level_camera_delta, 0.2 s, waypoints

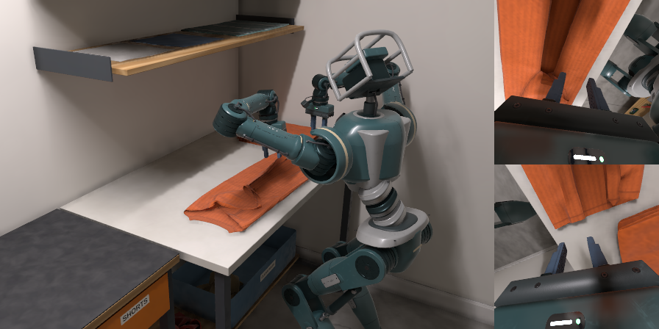R 305 656 1917, 1 100 0, -75 1 66, 40. L 99 650 1636, 13 99 -8, 91 -15 -39, 40. Base. Camera 1595, 0 39 92, 100 -1 0

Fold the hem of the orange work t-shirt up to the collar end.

R499501496500511500500 L501500518500489501500 B500500500
